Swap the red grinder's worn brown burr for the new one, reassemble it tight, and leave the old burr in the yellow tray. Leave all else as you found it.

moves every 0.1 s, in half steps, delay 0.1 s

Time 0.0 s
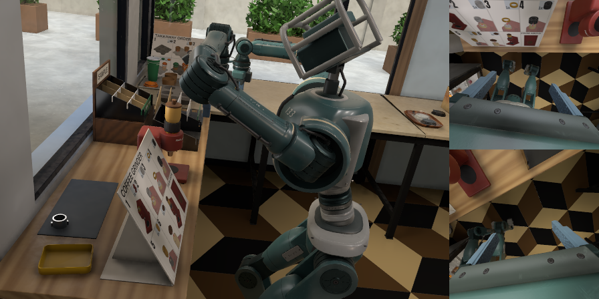C524 R526628663500600499523501597110e601575664 L501603554500600500524500597110e494560480

hold
B504498495
B514491482
B528482465
B539475450
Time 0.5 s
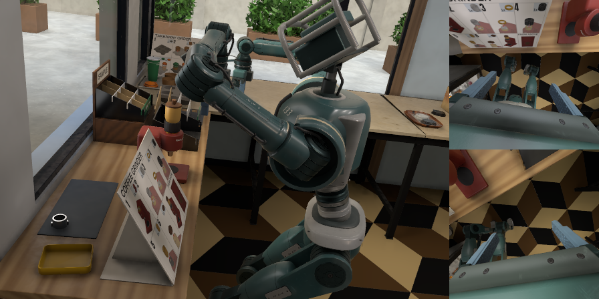C524 R528628668500600500526500596110e602575665 L499603559500600500528500596110e491560484

B545470442
B546469440
B543472445
B534478456
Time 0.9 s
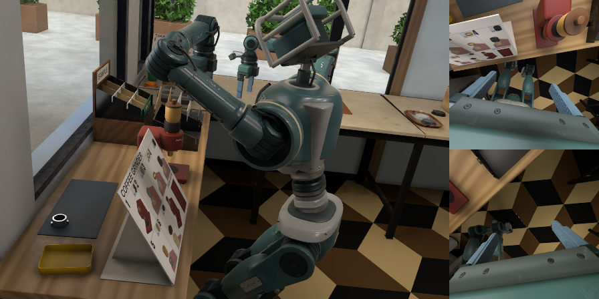C524 R537629694500600499542501591110e609576677 L489603592500600500544500590110e470560516

B522486471
hold
hold
hold
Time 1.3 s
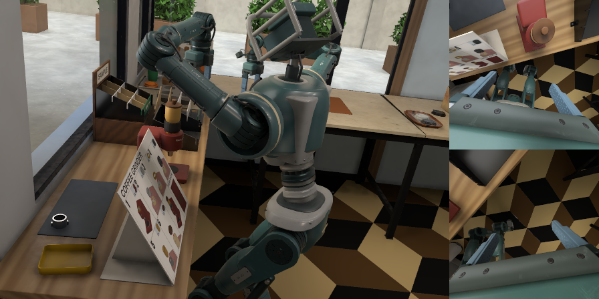C524 R542629704500600499549501587110e614576684 L487603606500600499550501587110e460560537

hold
hold
hold
hold
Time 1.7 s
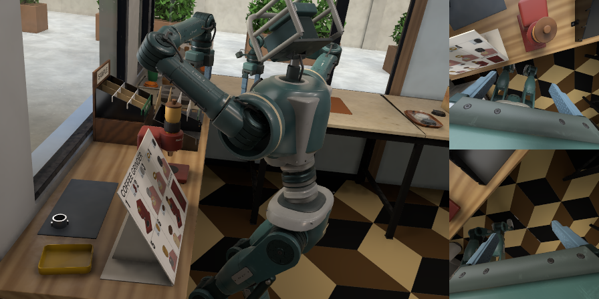C524 R542629703500600499549501587110e614575683 L488603605500600500550500587110e461560535

R493490482502496504500 L488504493500508500470
R486480462506490509500 L474510485500516500500
R478466436508484516500 L458516473500524500500
R472458418510480520500 L447518464500530500500
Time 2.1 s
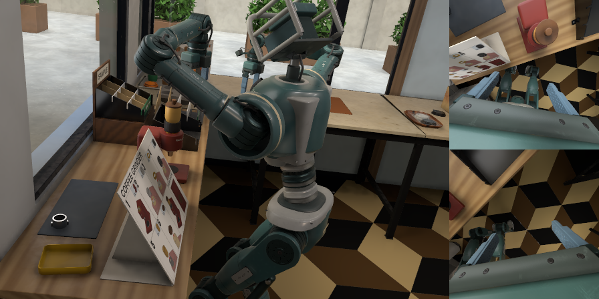C524 R540626698495600502544500590110e616576683 L484605603500600500556500583095e459562534

R468454410510478523500 L441522462500534500500
R466452409507478523500 L441522462500536500500
R463454409506478525500 L441522462500536500500
R459460411506476525476 L441522462500534500500e488524453
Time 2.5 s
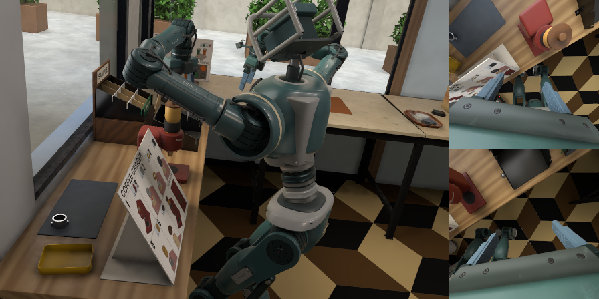C524 R533616679477597507530500596110e619576681 L471609595500600500576500565080e454569524

R450470414506476525500 L444520465500532500500
R439482418503476525500 L449518468500530503500
R427494427502474527500 L461514475500524503500
R418506435501474528500 L475510483500516500500
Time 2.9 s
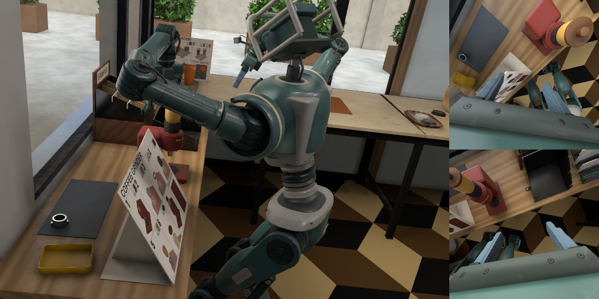C524 R522610661459591506512499599086e617568679 L460614587500600500589500546080e452575515

R411518445499476527500 L488504493
R405528453498478526500 L497500498500502500500
R402532453498476526500 L500500500
R402534453497476528500
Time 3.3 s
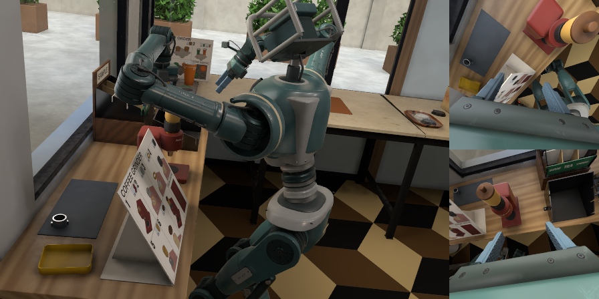C524 R503614650442582498496500600086e606558678 L457614586500600500591500541080e451577513

R402532453497476528500
R407532454495478526500
R426526459495480524500
R447522464495482519500
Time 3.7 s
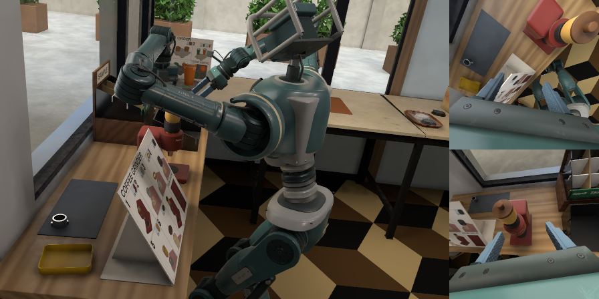C524 R483621639430569485479500598086e585551678 L457614586500600500591500542080e451577513

R459522461
R464524458499496504500
R471522458
R483518467499500502500
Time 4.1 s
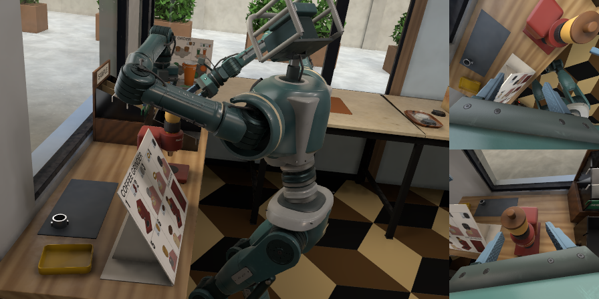C524 R475626631426565480473499596086e572556681 L457614586500600500591500542080e451577513

R492510481
hold
R500500500
hold
hold
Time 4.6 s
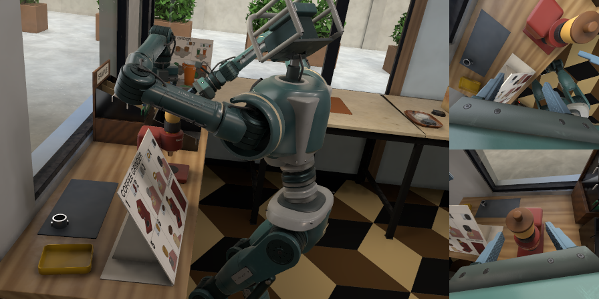C524 R473628628426564480473500596086e566559682 L457614586500600500591500542080e451577513

R486512495
R473524489
R461534485
R459536484
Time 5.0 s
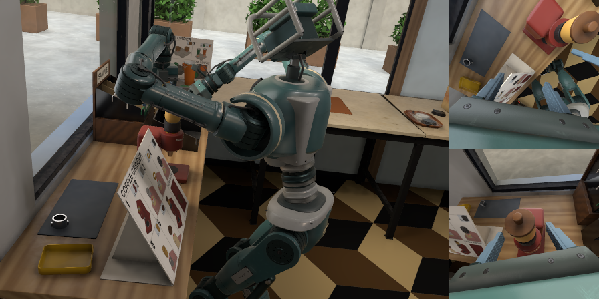C524 R470631626426564480473500596086e562561682 L457614586500600500591500542080e451577513

R464532485
R473524489
R485514493498500499500
hold
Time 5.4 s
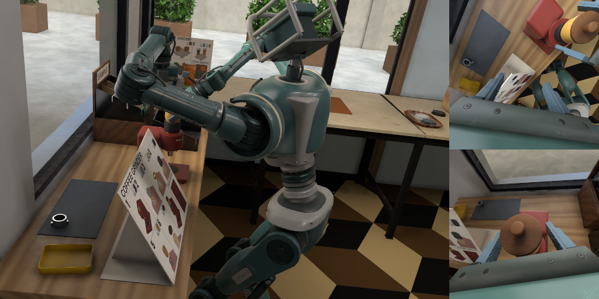C524 R463637623426564480473500596086e551567681 L457614586500600500591500542080e451577513

hold
R502500501500500500460
R500500500500500500460
R500500500500500500460
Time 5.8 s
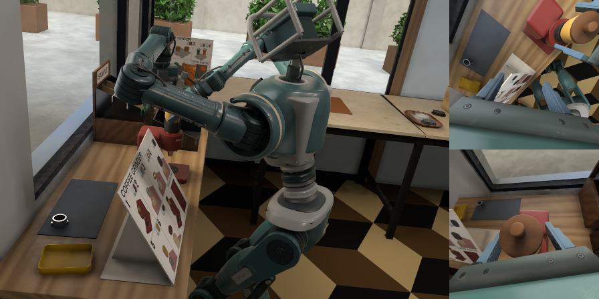C524 R462638623426564479473501596079e551567681 L457614586500600500591500542080e451577513

R500498500500500500467
hold
R500500500
hold
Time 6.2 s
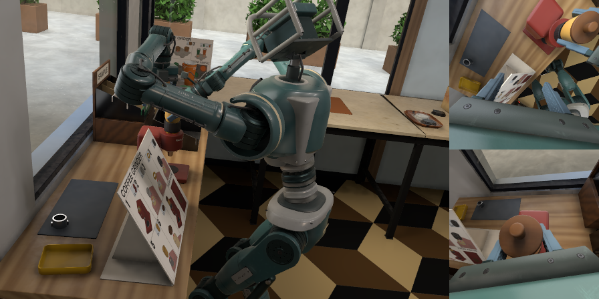C524 R462637623426565479473501596057e551567681 L457614586500600500591500542080e451577513

hold
R500492500
R500484500
R503476500
R500474500
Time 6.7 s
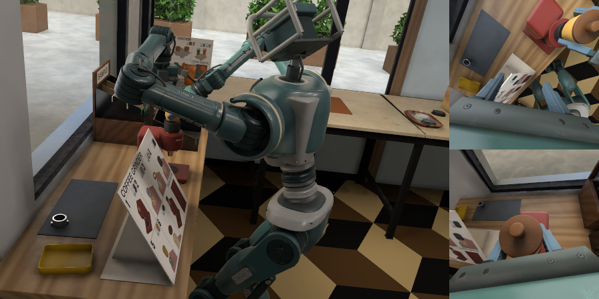C524 R462635623426564479473501596057e551566680 L457614586500600500591500542080e451577513

R500476500
R500478500
R500484500
hold
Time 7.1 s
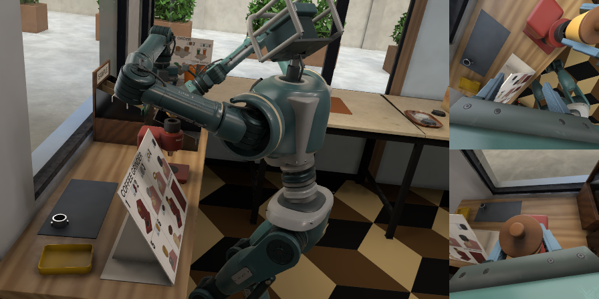C524 R462630623426564479473501596057e553561678 L457614586500600500591500542080e451577513

hold
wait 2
R518486509e526504512
R541474521502500501500e556506525
R560472546e588500529
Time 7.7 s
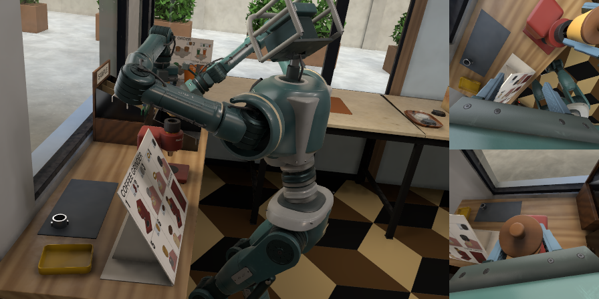C524 R464629624426565479473500596057e556560679 L457615586500600500591500542080e451577513

R568478569e610494524 L502500504
R570488583e621498516 L505506519500506500500
R569494590e620510511 L510514540500512500500
R566496595e620534514 L515522567500518500500
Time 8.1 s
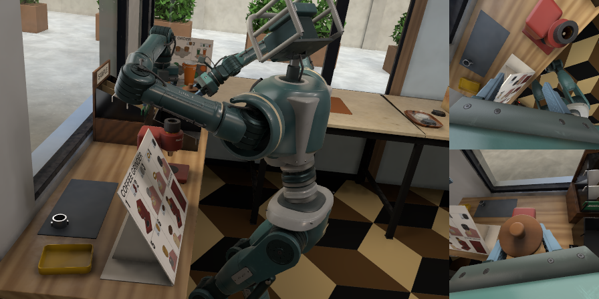C524 R477624637426564480473500596057e578560684 L458615587500600500592500540080e451577514

R566496595e618572517 L517528586500524500500
R564498591501502498500e612604518 L521530594499528502500
R560500583 L521532594499528502500
R546500562 L521532589502528501500
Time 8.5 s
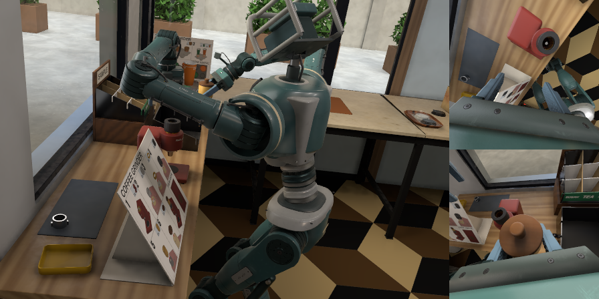C524 R491623657426564480473500596057e603575688 L462620604500600500597500524080e452578531

R530502543 L518536582503528500500
R516502522500500497500 L515548567502520501500
L512558550
R499500502500500500500 L510552530500502500500
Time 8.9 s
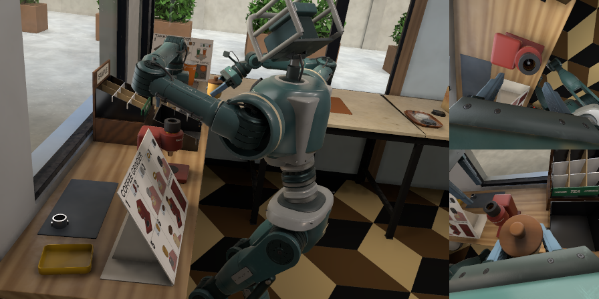C524 R499623666426564480473500596057e613592688 L466629621500600500600500506080e455582547

L505540514
L501520506
hold
L500500500
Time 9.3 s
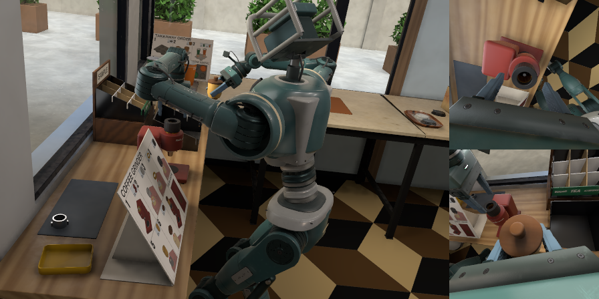C524 R498623666426564480473500596057e613592688 L467637626500600499600500505080e456587552

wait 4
L501500498
hold
hold
hold
L500514497
L500530497
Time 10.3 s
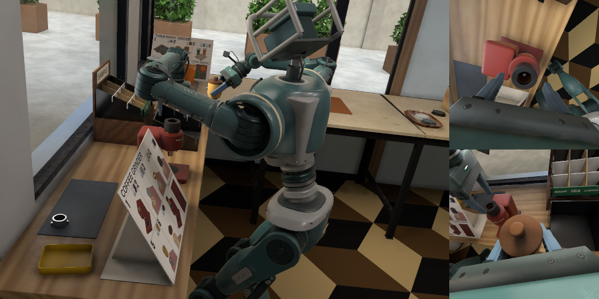C524 R498623666426564480473500596057e613592688 L467637626500600500600500505080e456587551

L502542497
L502544497
L501538498
L501530498
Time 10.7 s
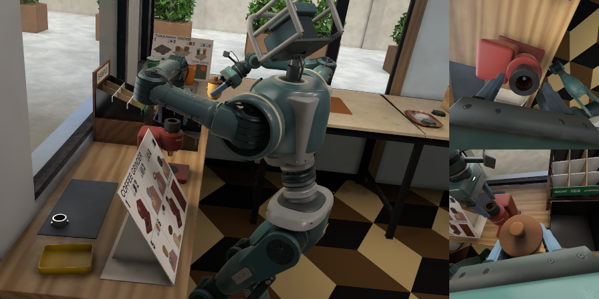C524 R498623667426564480473500596057e613592688 L468645625500600500600500505080e455590551

L500518500
L500506500
hold
L500498500500500500465
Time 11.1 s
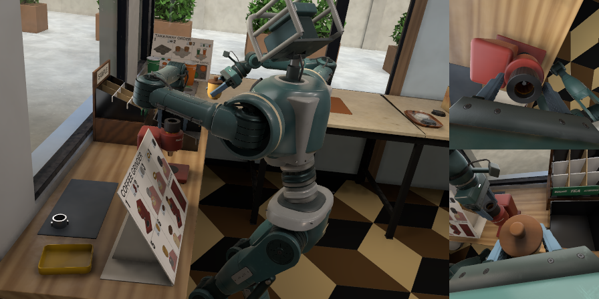C524 R498623666426564480473500596057e613592688 L468649625500600500600500505080e455593551

hold
L500500500
hold
hold
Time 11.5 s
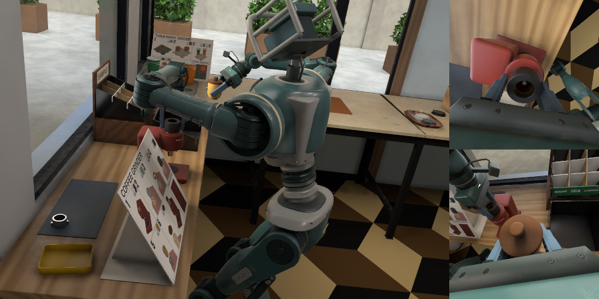C524 R498623666426564480473500596057e613592688 L468649625500600500600500505060e455593551

hold
hold
hold
L500500500500456500500e501490498
L500500500501412498500
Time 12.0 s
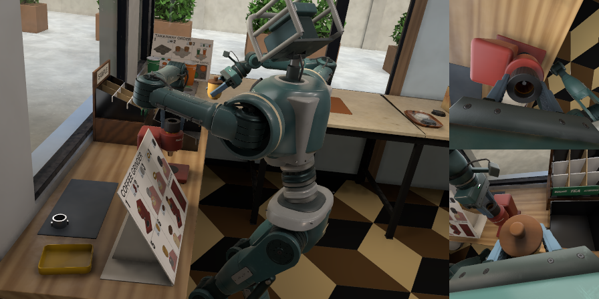C524 R498623666426564480473500596057e613592688 L468649625500600500600500508059e455593551

L500500500501394498500
L500500500501394498500
L500500500501394498500
L498500499501392498500
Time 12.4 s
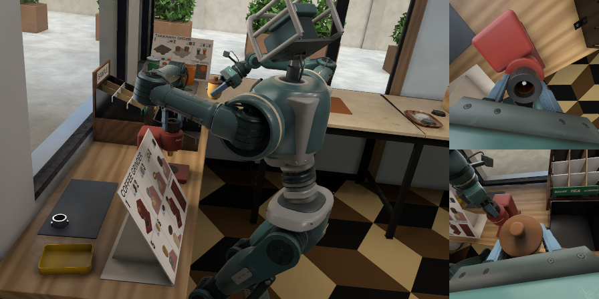C524 R498623667426564480473500596057e613592688 L468649625500600500566500575059e455591551

L498500499501392498500
L498500499501392498500
L498500499501394498500
L498500499501394498500
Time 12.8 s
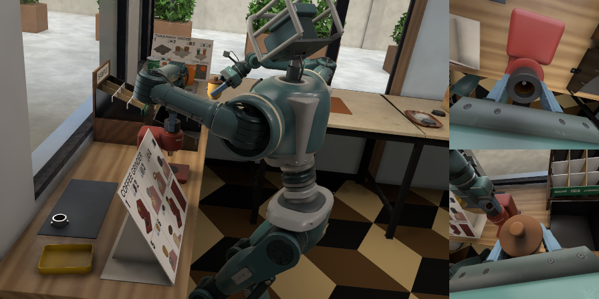C524 R498623667426564480473500596057e613592688 L468649625500600500492500600059e456589551

L500500497503392500500
L500500497503392500500e499486494
L500500497503392500500
L498500496500392500500
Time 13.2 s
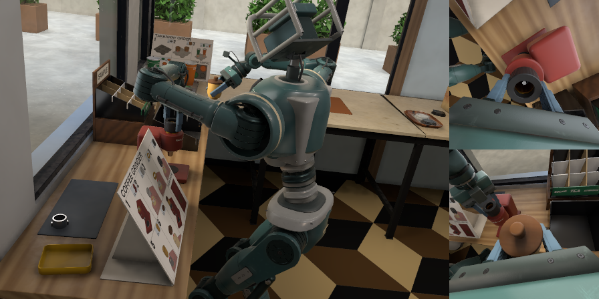C524 R498623667426564480473500596057e613592688 L468649625500600500423500564059e456587551

L498500496500394500500
L501500496500394500500
L501500496500392500500
L501500496500392500500e504480498
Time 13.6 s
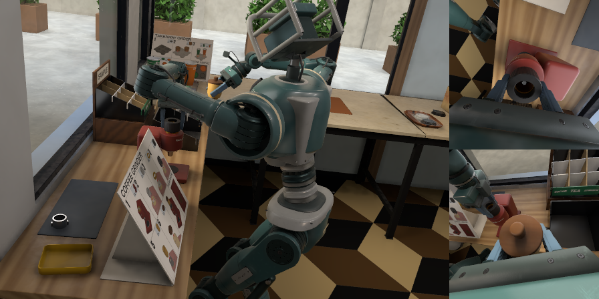C524 R498623667426564480473500596057e613592688 L468649625500600500400500490059e456585551

L501500496501394498500
L501500496501394498500
L502500497501394498500
L502500497501392498500
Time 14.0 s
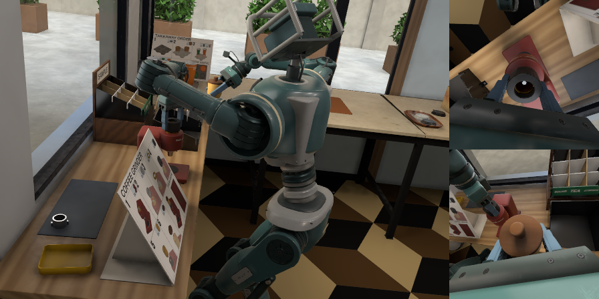C524 R498623667426564480473500596057e613592688 L467649625499600500437500422059e457582551

L502500497501392498500
L502500497501394498500
L502500497501394498500
L504500498502392497500
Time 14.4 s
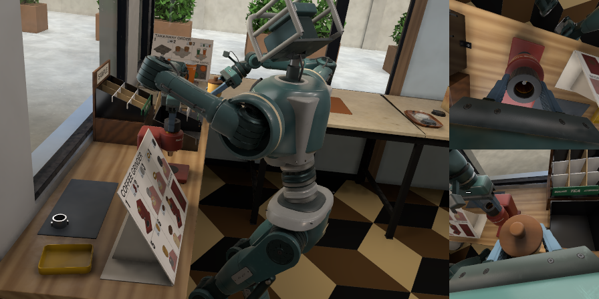C524 R498623667426564480473500596057e613592688 L467649625499600500511500401059e458579552

L504500498502392497500
L503500500503394500500e509478502
L503500500503394500500
L504500501501398498500e518466506
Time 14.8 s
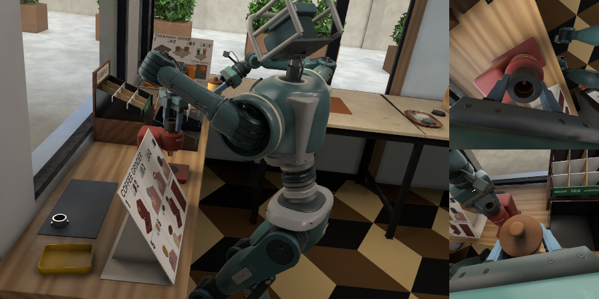C524 R498623666426564480473500596057e613592688 L467649625500600500579500438059e460575552

L506500499501422498500e549426522
L504500501500446500500e576406535
L504500501500456500500e585418540
L504500501500460500500e584438541
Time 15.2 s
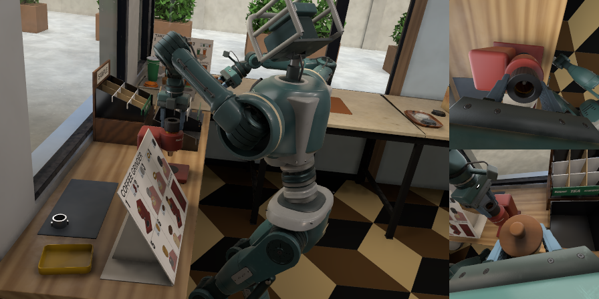C524 R498623666426564480473500596057e613592688 L467649625500600500599500487059e469562556

L504500501500462500500e580456541
L502500501499472502500e555474530
hold
hold
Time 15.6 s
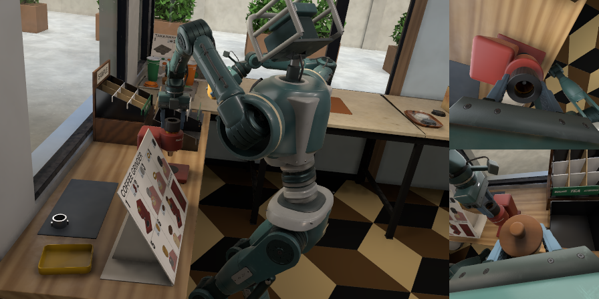C524 R498623667426564480473500596057e613592688 L467649625500600500599500511059e484553563

hold
L502500501499500502510
hold
hold
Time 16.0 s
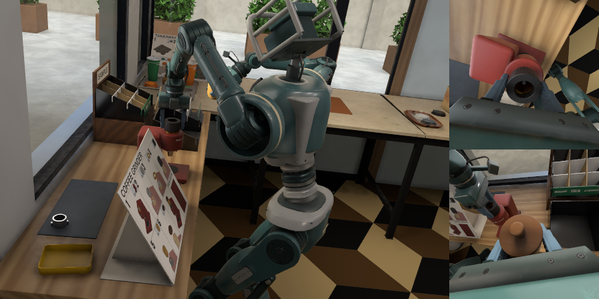C524 R498623666426564480473500596057e613592688 L468649625500600500599500512068e484552564

hold
L500500500500502500500
L500500500500532500500
L500500500500574500500e463516479
L498500499500600500500
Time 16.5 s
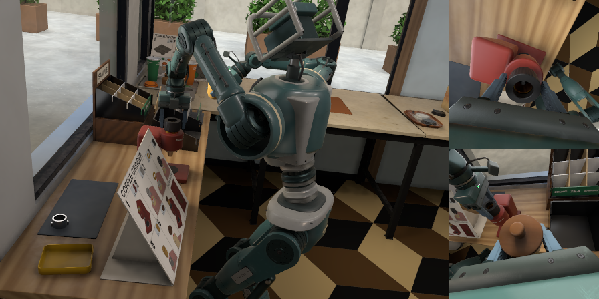C524 R498623667426564480473500596057e613592688 L468649625500600500600500503069e484553564

L498500499500606500500e448530473
L500500500500606503500e449534474
L500500500500606503500
L500500500500606500500
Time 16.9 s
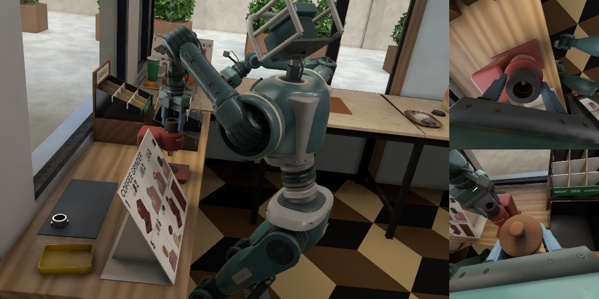C524 R498623666426564480473500596057e613592688 L468649625500600500574500433069e473559558

L500500500500606500500
L498500499500606500500
L500500500499608502500
L500500500500608503500
